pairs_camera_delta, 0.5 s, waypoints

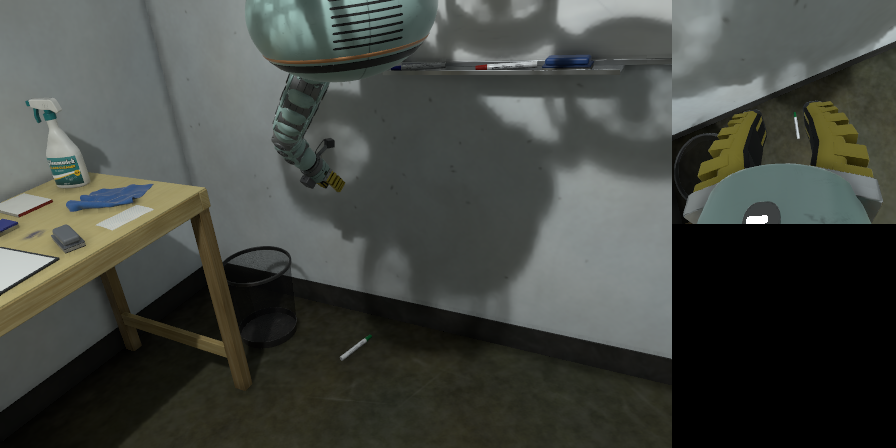R -12 -120 1740, 54 45 71, 70 24 -68, 39. Camera 1273, -13 -89 -44

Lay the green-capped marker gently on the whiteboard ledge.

position x=+15 y=+106 z=+53 grip=-1
